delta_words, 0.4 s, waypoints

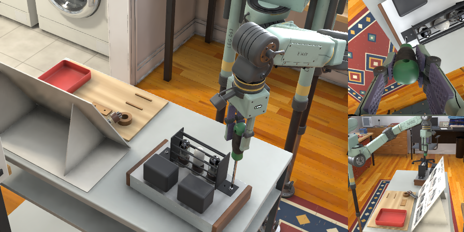R 183 808 878, 0 100 0, -45 0 89, 31. Base. Camera 1037, 3 65 76, 100 -4 0

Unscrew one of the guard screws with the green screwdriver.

R left 1 up 1 away 2 cw 55 close 12 B500500500
